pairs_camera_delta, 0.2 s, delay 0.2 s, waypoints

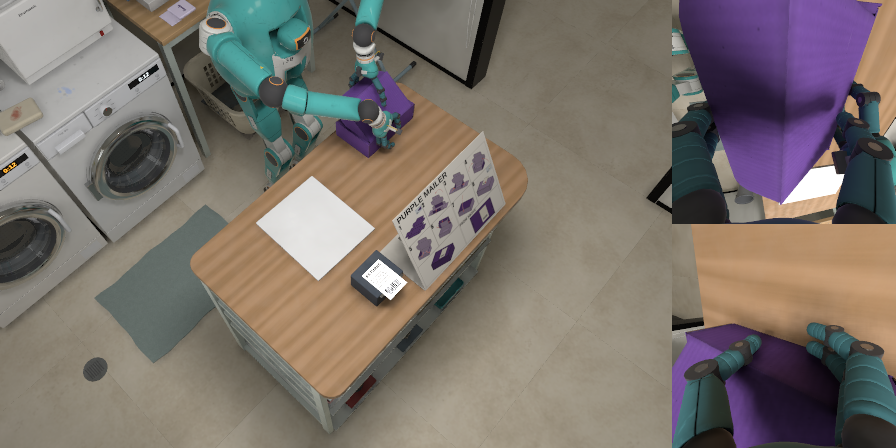R 202 -315 2053, 43 17 89, -45 89 5, 50, tips 0 -34 145, 12 33 147, -12 33 147. L 115 -449 2033, 12 63 77, 69 50 -52, 125, tips 0 69 146, 12 -73 145, -12 -73 145. Base. Camera 2575, -4 -48 -87

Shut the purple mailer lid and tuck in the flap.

R: position x=+0 y=-2 z=+1 rotation rx=-0.1 ry=+0.3 rz=+0.4 grip=-1 thumb thumb_x=+0 thumb_y=+0 thumb_z=+0 index index_x=+0 index_y=+0 index_z=+0 middle middle_x=+0 middle_y=+1 middle_z=-1 | L: position x=+30 y=+21 z=-13 rotation rx=-8.1 ry=+7.4 rz=-3.6 grip=-10 thumb thumb_x=+0 thumb_y=+0 thumb_z=+0 index index_x=+0 index_y=+11 index_z=+3 middle middle_x=+0 middle_y=+9 middle_z=+4 | base forward=+0 left=+0 turn_left=+0.0
